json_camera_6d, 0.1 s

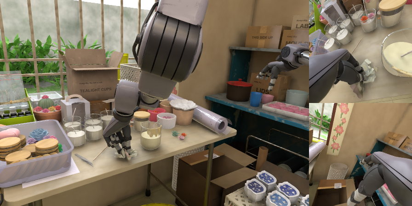R 531 -99 1060, -27 80 53, 1 -55 84, 96, tips 15 -12 123, 26 105 124, 5 106 125, -16 106 122, -40 102 103. L -99 166 764, 25 96 12, 73 -10 -67, 0, tips 14 -39 125, 21 -50 125, 5 -49 125, -12 -43 56, -28 -40 51. Base. Camera 388, 4 -96 -27
{"right": {"position": [0.531, -0.099, 1.060], "rotation": [-0.963, -0.232, -0.136, 0.014, -0.549, 0.836], "gripper": 0.096, "thumb": [0.015, -0.012, 0.123], "index": [0.026, 0.105, 0.124], "middle": [0.005, 0.106, 0.125], "ring": [-0.016, 0.106, 0.122], "little": [-0.040, 0.102, 0.103]}, "left": {"position": [-0.099, 0.166, 0.764], "rotation": [0.636, -0.254, 0.728, 0.731, -0.101, -0.675], "gripper": 0.000, "thumb": [0.014, -0.039, 0.125], "index": [0.021, -0.050, 0.125], "middle": [0.005, -0.049, 0.125], "ring": [-0.012, -0.043, 0.056], "little": [-0.028, -0.040, 0.051]}, "base": [0.000, 0.000, 0.000]}

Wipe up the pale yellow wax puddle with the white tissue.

{"right": {"position": [0.531, -0.099, 1.060], "rotation": [-0.963, -0.231, -0.136, 0.014, -0.549, 0.835], "gripper": 0.096, "thumb": [0.015, -0.012, 0.123], "index": [0.026, 0.105, 0.124], "middle": [0.005, 0.106, 0.125], "ring": [-0.016, 0.106, 0.122], "little": [-0.040, 0.102, 0.103]}, "left": {"position": [-0.099, 0.166, 0.764], "rotation": [0.636, -0.254, 0.728, 0.731, -0.101, -0.675], "gripper": 0.000, "thumb": [0.017, -0.061, 0.117], "index": [0.020, -0.039, 0.121], "middle": [0.005, -0.042, 0.121], "ring": [-0.012, -0.042, 0.056], "little": [-0.027, -0.040, 0.051]}, "base": [0.000, 0.000, 0.000]}
